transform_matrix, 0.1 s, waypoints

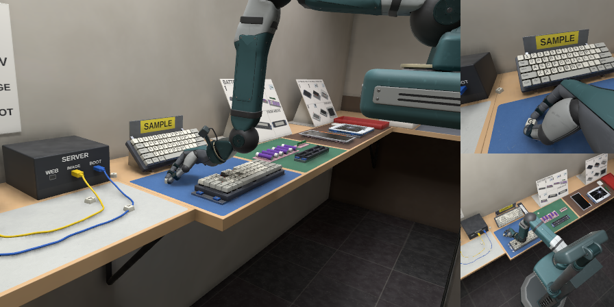R 617 157 833, 39 62 -68, 85 -53 0, 4, tips 16 33 125, 16 60 126, 6 43 73. Camera -23 775 1138, 56 -79 -25, -80 -59 6
matrix: 0.362 0.848 0.386 0.617 0.581 -0.529 0.618 0.157 0.729 0.001 -0.684 0.833; gripper: 0.004; thumb: 0.016 0.033 0.125; index: 0.016 0.060 0.126; middle: 0.006 0.043 0.073

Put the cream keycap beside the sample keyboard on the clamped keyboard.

matrix: 0.272 0.951 0.144 0.619 0.852 -0.308 0.424 0.158 0.448 0.007 -0.894 0.834; gripper: 0.000; thumb: 0.015 0.034 0.124; index: 0.016 0.058 0.126; middle: 0.006 0.043 0.072
